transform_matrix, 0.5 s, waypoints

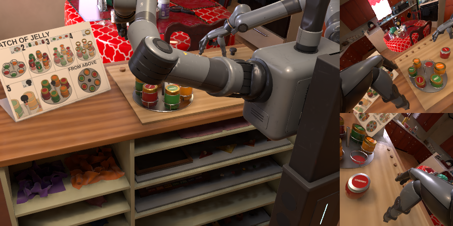R 664 -126 120, 2 -1 -100, 79 62 1, 94, tips 17 -8 123, 29 102 125, 6 102 125, -13 40 66. L 500 339 317, -3 -18 -98, -98 18 0, 93, tips 17 9 123, 28 -98 126, 6 -103 124, -13 -40 66. Base. Camera -694 875 870, 73 -42 -54, -48 -88 4
right matrix: -0.619 0.785 0.015 0.664 0.785 0.619 -0.008 -0.126 -0.016 0.007 -1.000 0.120; gripper: 0.094; thumb: 0.017 -0.008 0.123; index: 0.029 0.102 0.125; middle: 0.006 0.102 0.125; ring: -0.013 0.040 0.066
left matrix: -0.175 -0.984 -0.033 0.500 -0.968 0.178 -0.178 0.339 0.181 0.001 -0.983 0.317; gripper: 0.093; thumb: 0.017 0.009 0.123; index: 0.028 -0.098 0.126; middle: 0.006 -0.103 0.124; ring: -0.013 -0.040 0.066
base: 0.000 0.000 0.000

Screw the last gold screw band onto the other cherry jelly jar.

right matrix: -0.744 0.669 0.008 0.681 0.668 0.744 -0.017 -0.332 -0.017 -0.007 -1.000 0.092; thumb: 0.017 -0.008 0.124; middle: 0.006 0.103 0.125
left matrix: -0.175 -0.984 -0.033 0.500 -0.968 0.178 -0.178 0.339 0.181 0.001 -0.984 0.317; index: 0.029 -0.101 0.125; ring: -0.013 -0.040 0.065
